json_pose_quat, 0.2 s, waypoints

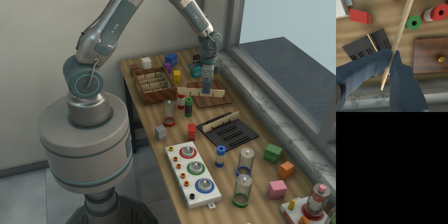R 511 164 170, 0 -1 -100, 23 97 -1, 3. Base. Camera 249 -1014 1000, 6 78 -62, 100 -9 -1
{"arm": {"position": [0.511, 0.164, 0.170], "rotation": [0.001, -0.117, -0.993, 0.006], "gripper": 0.003}, "base": [0.000, 0.000, 0.000]}

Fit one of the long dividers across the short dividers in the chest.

{"arm": {"position": [0.464, 0.213, 0.170], "rotation": [0.002, -0.230, -0.973, 0.002], "gripper": 0.000}}
